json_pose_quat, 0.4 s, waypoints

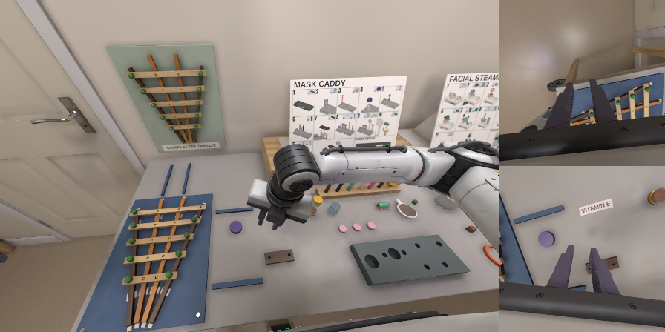R 361 -91 98, 14 6 -99, -41 -90 -11, 30. L 290 460 196, 0 0 -100, 100 -9 0, 30. Base. Head -7 45. Camera 151 -10 543, 70 -9 -71, -13 -99 0
{"right": {"position": [0.361, -0.091, 0.098], "rotation": [0.045, -0.974, 0.214, -0.062], "gripper": 0.030}, "left": {"position": [0.290, 0.460, 0.196], "rotation": [0.001, 0.737, 0.675, -0.002], "gripper": 0.030}, "base": [0.000, 0.000, 0.000], "head": [-0.127, 0.784]}

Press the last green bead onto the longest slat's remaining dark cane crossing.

{"right": {"position": [0.359, -0.244, 0.097], "rotation": [0.059, -0.906, 0.417, -0.035]}, "left": {"rotation": [0.000, 0.737, 0.675, -0.002]}}
